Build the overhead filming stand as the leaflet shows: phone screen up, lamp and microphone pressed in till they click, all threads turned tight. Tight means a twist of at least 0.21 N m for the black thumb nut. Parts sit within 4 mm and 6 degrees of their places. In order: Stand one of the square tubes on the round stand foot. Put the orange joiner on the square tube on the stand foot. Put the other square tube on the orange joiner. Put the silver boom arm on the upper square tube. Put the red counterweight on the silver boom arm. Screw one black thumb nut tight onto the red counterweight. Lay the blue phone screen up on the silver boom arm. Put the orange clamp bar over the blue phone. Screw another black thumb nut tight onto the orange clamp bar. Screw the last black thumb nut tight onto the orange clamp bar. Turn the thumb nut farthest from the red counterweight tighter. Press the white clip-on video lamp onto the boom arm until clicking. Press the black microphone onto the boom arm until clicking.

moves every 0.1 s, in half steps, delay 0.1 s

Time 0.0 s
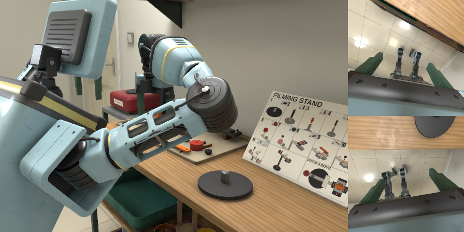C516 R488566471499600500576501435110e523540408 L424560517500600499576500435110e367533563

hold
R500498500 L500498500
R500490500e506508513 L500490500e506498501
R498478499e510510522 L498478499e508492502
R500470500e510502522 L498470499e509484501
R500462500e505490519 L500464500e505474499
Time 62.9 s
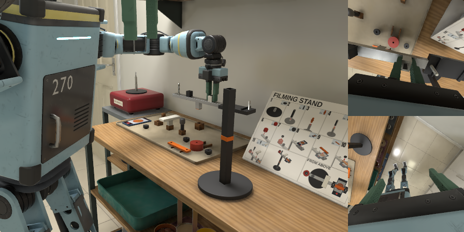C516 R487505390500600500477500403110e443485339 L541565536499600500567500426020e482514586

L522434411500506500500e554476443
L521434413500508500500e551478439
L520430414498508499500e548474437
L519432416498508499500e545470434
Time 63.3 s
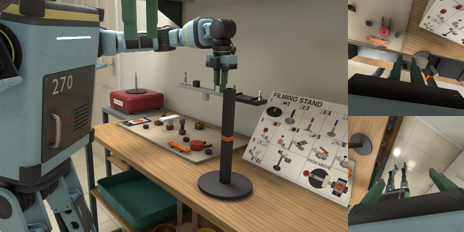C516 R487504390500600500477500403110e443485339 L544553519499600501563501423020e491511577

L519430416498508499500e541468429
L518430413498508499500e537464424
L517434411499508497500e533460420
L516442408501508498500e528450415
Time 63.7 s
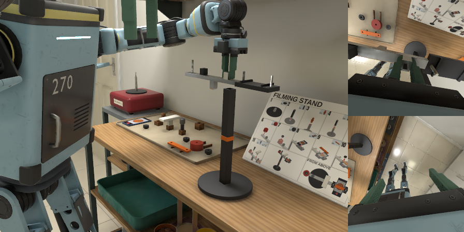C516 R487504390500600500477500403110e443485339 L548539501499600500559501419020e500504561

L517446403500508500500e523450409
L516456401498506499500e519464403
L517464399499506497500e513474397
L516476401499506497500e508480394
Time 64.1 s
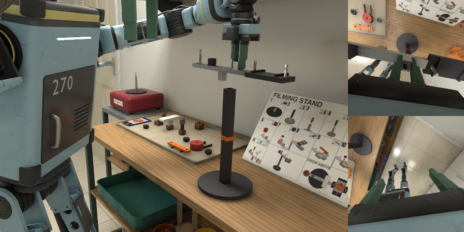C516 R487504390500600500477500403110e443485339 L552528480499600500555501416020e505495541

L516488405500506500500e500488396
L513494417e496492407
L509500436498504499500e495496425
L507500465e494498459
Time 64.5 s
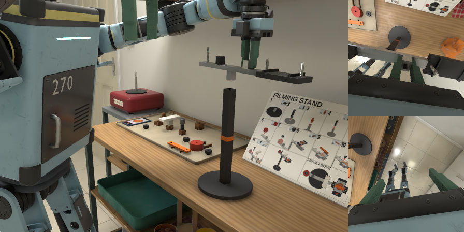C516 R487505390500600500477500403110e443485339 L554526460499600501552501415020e505491519

hold
hold
hold
L491502495
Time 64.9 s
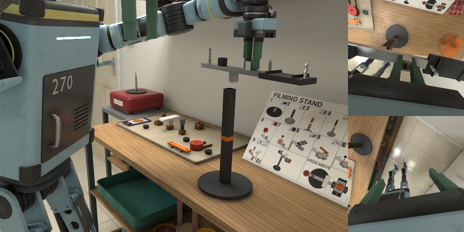C516 R487505390500600500477500403110e443485339 L555527458500600500551500414020e505491513

L483506493
L485512494
L492516498500500500500
L496512500
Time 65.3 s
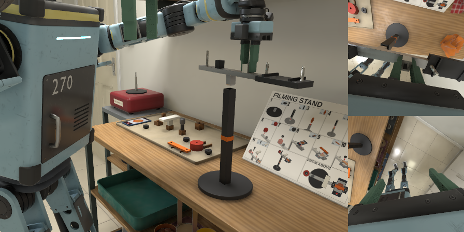C516 R487505390500600500477500403110e443485339 L552529457500600500551500414020e505492515

L498504499
hold
hold
hold
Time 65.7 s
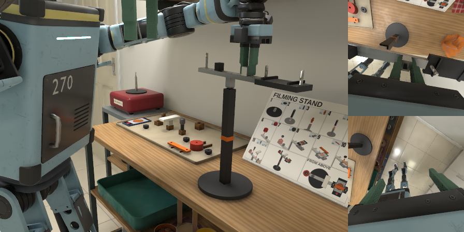C516 R487505390500600500477500403110e443485339 L552530456500600500551500414020e505493516

L499498502
L500502500501500498500
L500504500
L500506500
L500508500
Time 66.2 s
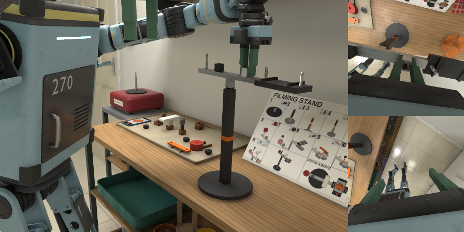C516 R487505390500600500477500403110e443485339 L552531456500600501551500414020e506494516

L500510500
L500508500
L499508502
L499508502
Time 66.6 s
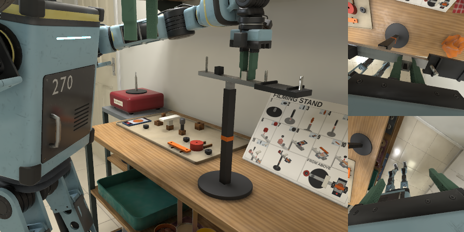C516 R487505390500600500477500403110e443485339 L552534456500600501551500414020e506495516

L500508500
L500508500
L498508499
L500508500
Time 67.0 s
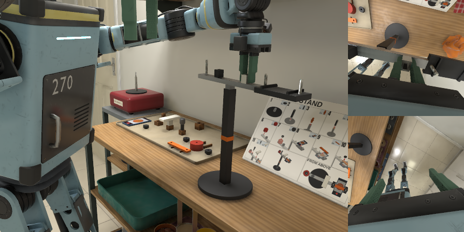C516 R487505390500600500477500403110e443485339 L552536457500600501551500414020e506497517

L500508500
L500510500
L498508499
L500508500
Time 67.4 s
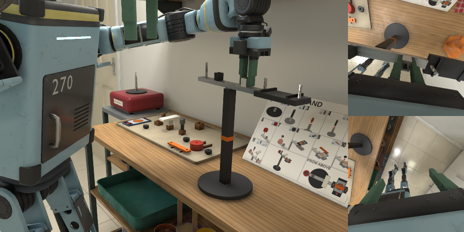C516 R487505390500600500477500403110e443485339 L552539457500600501551500414020e507498518

L500508500
L500508500
L502496501
L502496501
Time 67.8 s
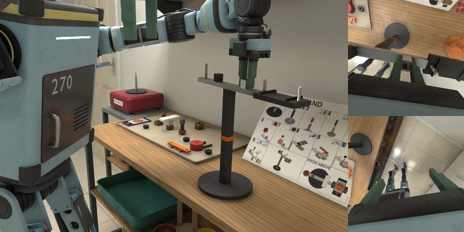C516 R487505390500600500477500403110e443485339 L552539456500600501551501414020e506498517

hold
hold
hold
hold
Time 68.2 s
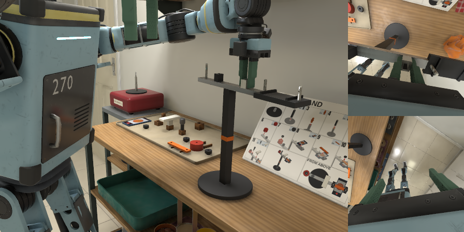C516 R487505390500600500477500403110e443485339 L552539457500600501551500414020e507498518

L503500495503500502500
L505502491507500504500
L507504488507500504500
L507504488507500504500
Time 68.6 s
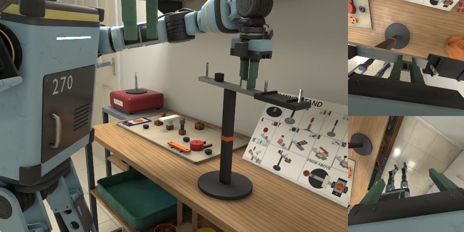C516 R487504390500600500477500403110e443485339 L553540456498600503551504414020e506498514

L507506488507500504500
L506508490507500504516
L503506495505500503500
hold
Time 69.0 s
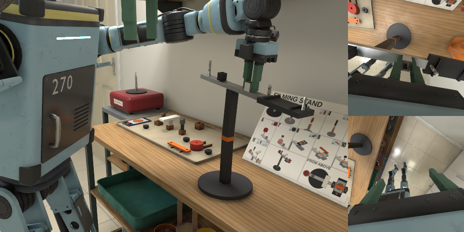C516 R487505390500600500477500403110e443485339 L554541453495600509551510414024e504498504

hold
L500496500
L502478497
L502458497
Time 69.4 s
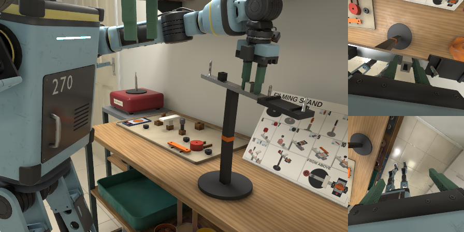C516 R487505390500600500477500403110e443485339 L554541453495599510551511415036e504498503

L504448505
L506452522498498499500
L509468552498496499500
L516486581498496499506
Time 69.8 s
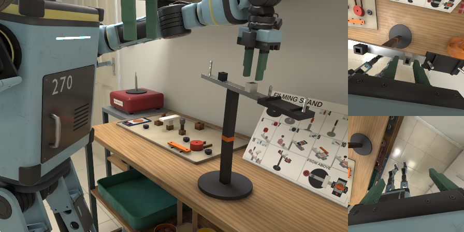C516 R487505390500600501477501403110e443485339 L555531454495599509551510415036e502494501

L516504600497496498500e520502609
L514518603497498498510e515510615
L510528603498498499500e508518606
L509540600500498500509e501526598
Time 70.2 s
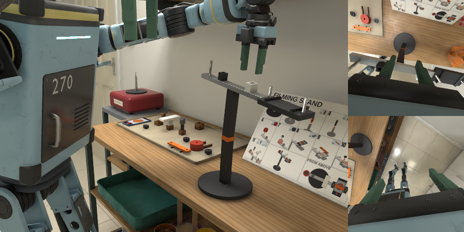C516 R487504390500600500477500403110e443485339 L559531474496600507553508416052e506494522

L508542597498498499500e494526594
L506550594498498499509e490530589
L501558591498496499500e486532584
L497564586497496501505e482534580
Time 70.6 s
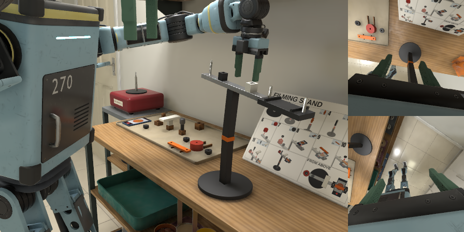C516 R487505390500600501477501403110e443485339 L561540495497600506555507417070e505500543

L491564583
L489572579498498499500
L483576573
L478576570498498499500
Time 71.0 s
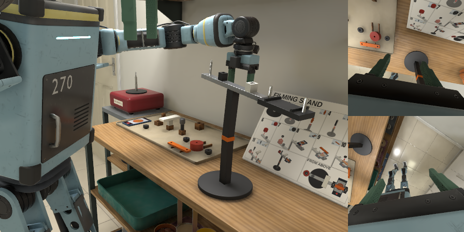C516 R487505390500600501477501403110e443485339 L559555513497600504557505418075e501508559

L472580565498498499500
L468582560498498499500
L461582556498498499500e461524556
L457582554498496499500e457520554
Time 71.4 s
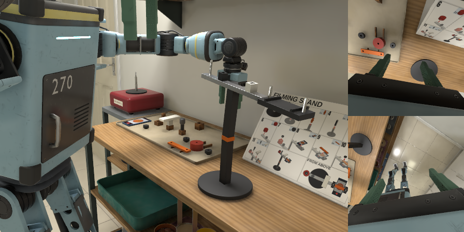C516 R487505390500600501477501403110e443485339 L553573527498600503558504418075e493516573

L450582550498496499500
L448580546
L444578544498498499500
L443576543498498499500
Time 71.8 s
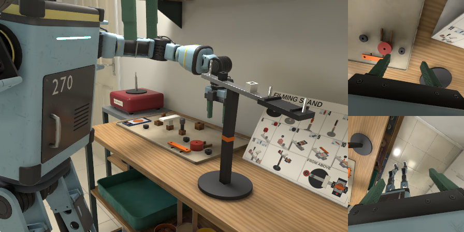C516 R487504390500600501477501403110e443485339 L543590538499600502560502420075e484520584

L444572541498498499500
L447566539498498499500
L453556533498498499500
L461544528498498499500
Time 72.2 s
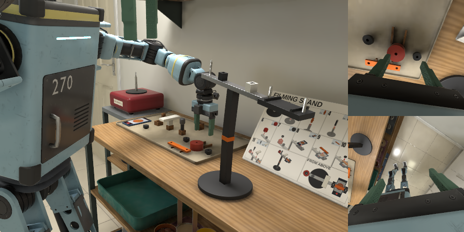C516 R487505390500600501477501403110e443485339 L531606547500600500561501421075e474524592

L477526516
hold
hold
hold
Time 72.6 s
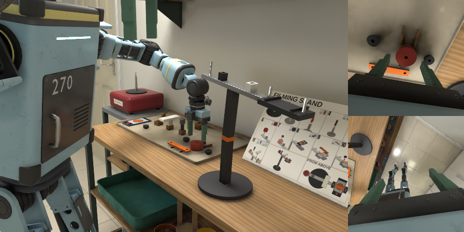C516 R487505390500600500477500403110e443485339 L526612551500600500562500421075e470524594

hold
L500510500
L500522500
L500528500
L500528500
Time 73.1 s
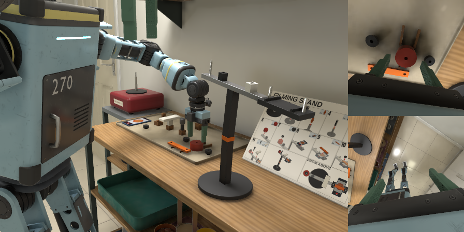C516 R487505390500600500477500403110e443485339 L526614551500600500562500421075e471525594

L500526500
L502526501e509504492
L500528500
L500526500
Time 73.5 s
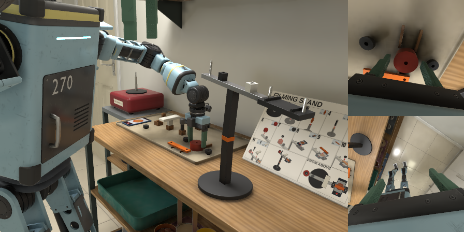C516 R487504390500600500477500403110e443485339 L526620551500600500562500421075e472527592

hold
L500504500
hold
hold
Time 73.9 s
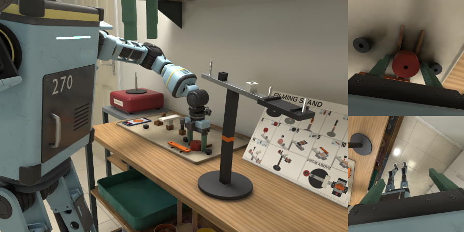C516 R487505390500600500477500403110e443485339 L526624551500600500562500421075e473528591

L500500500500500500460
L500500500500500500460
L500500500500500500460
L500500500500500500460
L500496500500500500490
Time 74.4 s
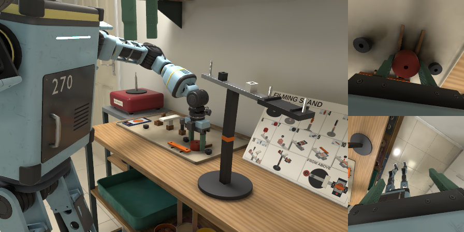C516 R487505390500600500477500403110e443485339 L526624551500600500562500421058e473528591

L500478500500500500490
L501454498500502500490
L503434495499510502500
L502424492499518502500
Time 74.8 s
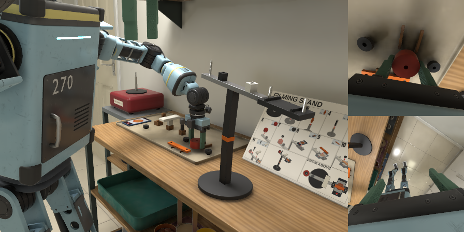C516 R487505390500600500477500403110e443485339 L526619551500600500561500421058e472527593

L504414481499524502500
L508406470501526503500
L514402460501528503500
L518404453501528503500e527476486
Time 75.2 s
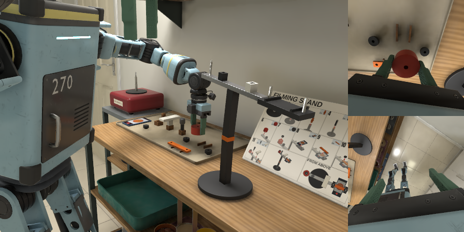C516 R487504390500600500477500403110e443485339 L527602547498600500548500412058e471522594

L520406449501526503500e534476478
L524408447501526503500e539478472
L527408446501526503500e542478467
L527412446501526503500e545478462
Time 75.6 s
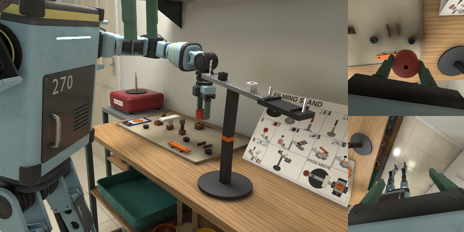C516 R487504390500600500477500403110e443485339 L532580536496600501526502404058e480516588

L532410445501524503500e546474457
L532412445501524503500e547472451
L530414444501524503500e546470448
L531414442500524500500e544466444
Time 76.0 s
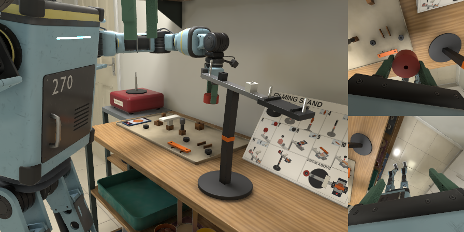C516 R487504390500600500477500403110e443485339 L537564525494600502510503401058e487512581

L531416442502524501500e542464439
L531414442502524501500e540462435
L526416439501526503500e535452432
L523416437501526503500e527438430
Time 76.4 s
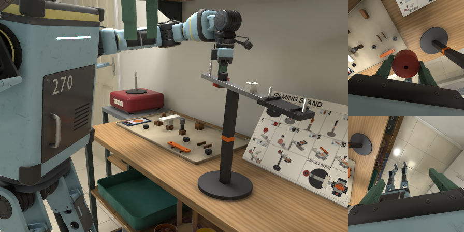C516 R487504390500600500477500403110e443485339 L544546513494600504492503400058e496504568

L515414435502528501500e516422428
L504418433502530501500e508422431
L489428436503532499500e499430442
L472440440503530499500e496444456
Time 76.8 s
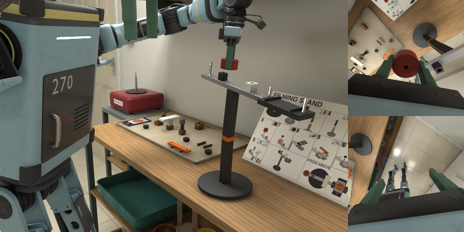C516 R487504390500600500477500403110e443485339 L547528499493600506471504404058e500490553

L458458453502526501500e491456476
L454478468502522501500e488464493
L470488485500512500500e490476501
L489494496e496490500
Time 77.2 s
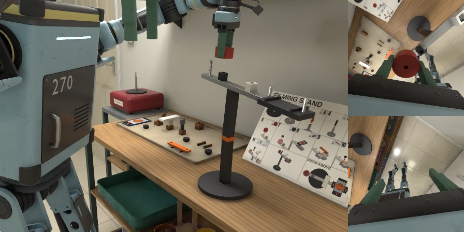C516 R487505390500600501477500403110e443485339 L540520489495599509453506412058e499480547

Le500502500
hold
hold
L484496507502500501500
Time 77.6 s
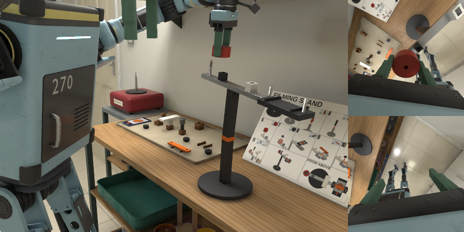C516 R487505390500600500477500403110e443485339 L538520488495599509451505413058e498479547

L471496513
L470500515
L477506512501500503500
L485510510e494500515
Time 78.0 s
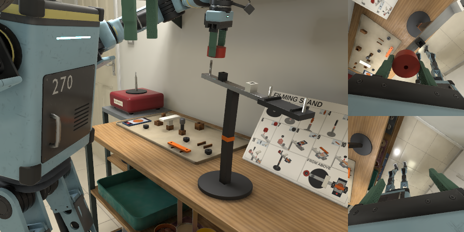C516 R487504390500600500477500403110e443485339 L534520490495599510451506413058e497479551

L492512507e496500511
L496506502e498502508
L497502501e499498502
Le500500500
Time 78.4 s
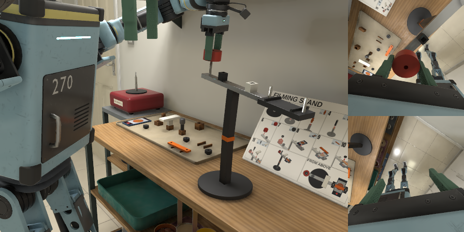C516 R487505390500600501477500403110e443485339 L532523492493599510451506413058e496480553

hold
hold
hold
hold
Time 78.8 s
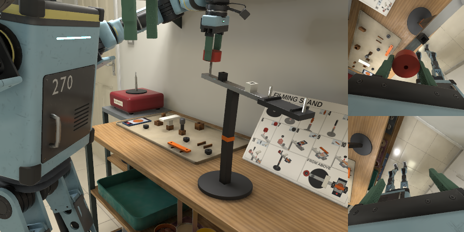C516 R487505390500600500477500403110e443485339 L532523492493599510451506413058e497480553

L500498500500498500500
L500502500
L500506500
L499508502
L499508502
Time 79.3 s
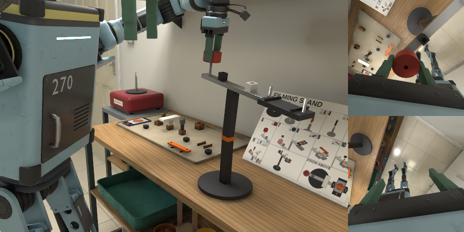C516 R487505390500600500477500403110e443485339 L532524492493599510452506412058e497481553

L497508501
L498506499
L500506500
L499508502
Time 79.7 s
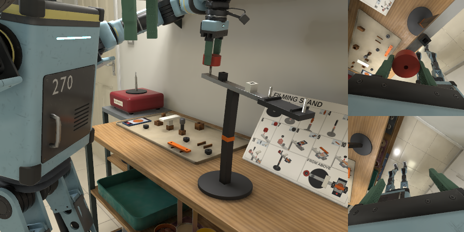C516 R487505390500600500477500403110e443485339 L531526492493599510452506412058e497482554

L499508502
L497508501
L497508501
L499508502
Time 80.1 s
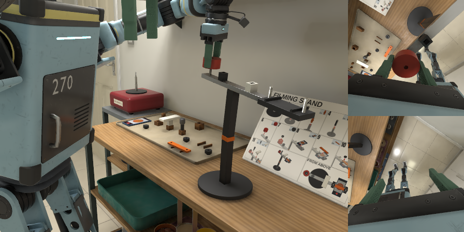C516 R487505390500600500477500403110e443485339 L531529493493599510452506412058e497483555

L499506502e498498503
L500506500e496494502
L498506499e499500502
L497506501e501504503
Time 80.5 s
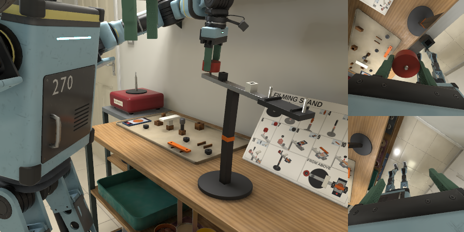C516 R487505390500600500477500403110e443485339 L531531493493599510452505412058e497483555

L499508502e500506504
L500508500e501506503
L500506500e498502503
L497508501e499500502
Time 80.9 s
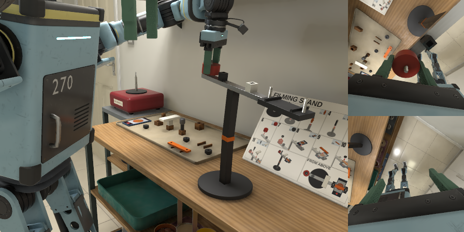C516 R487504390500600500477500403110e443485339 L531534493494599510452506412058e497484556

L497506501
L497508501
L500496500
hold
